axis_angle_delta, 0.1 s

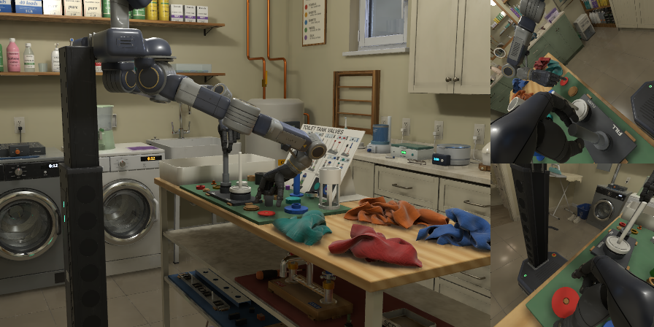R 418 -316 62, -40 -14 -91, -33 94 0, 54, tips 15 -2 125, 15 91 128, 6 44 74, -9 40 66, -21 39 59. L 441 45 195, 0 1 -100, 21 98 1, 26, tips 15 -26 125, 23 -68 126, 6 -67 125, -10 -41 62, -22 -40 56. Base. Camera -468 -1840 451, 46 87 -15, 88 -47 0

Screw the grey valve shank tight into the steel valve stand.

right position: 0.0 0.0 0.0; gripper: 5.5; thumb: 0.0 0.0 0.0; index: 0.0 0.5 -0.2; middle: 0.0 0.0 0.0; little: 0.0 0.0 0.0
left position: 0.0 0.0 0.0; rotation: -0.02 -0.02 1.00 21.7; gripper: 2.6; thumb: -0.1 0.0 0.0; index: 0.0 0.0 0.0; middle: 0.0 0.0 0.0; ring: 0.0 0.0 0.3; little: 0.0 0.0 0.3
base: 0.0 0.0 0.0
